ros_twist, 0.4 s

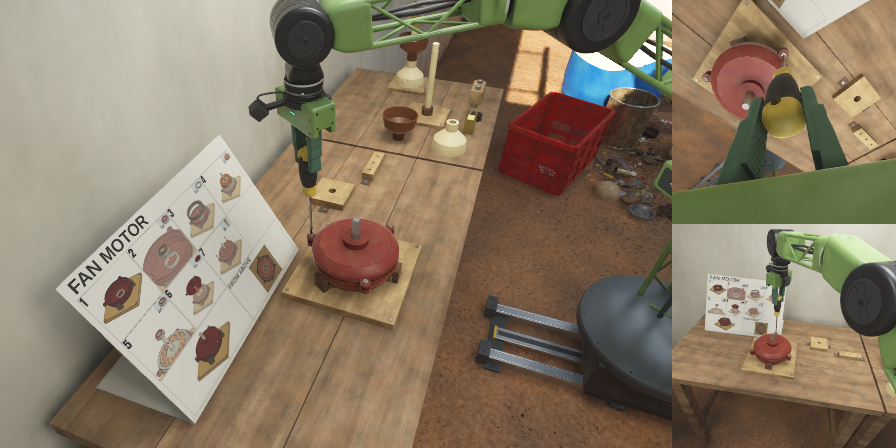R 1126 -16 247, 0 0 -100, 43 -90 0, 32. Base. Camera 1228 705 728, -16 -74 -65, -98 21 0

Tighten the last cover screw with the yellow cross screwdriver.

twist: {linear: {x: 0.000, y: 0.000, z: 0.001}, angular: {x: 0.00, y: 0.00, z: -1.53}}
gripper: {position: 0.000}
cmd_vel: {linear: {x: 0.000, y: 0.000}, angular: {z: 0.000}}
